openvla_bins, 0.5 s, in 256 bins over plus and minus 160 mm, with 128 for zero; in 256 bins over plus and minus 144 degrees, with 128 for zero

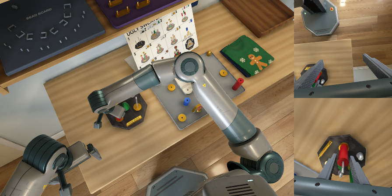R -139 67 1020, 13 21 97, -88 -42 21, 42. L -226 235 711, 1 42 91, -84 50 -22, 128. Base. Camera 1054, -1 -42 -91

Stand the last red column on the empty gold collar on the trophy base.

171 96 86 122 124 125 84 128 128 128 128 128 128 255 128 128 128
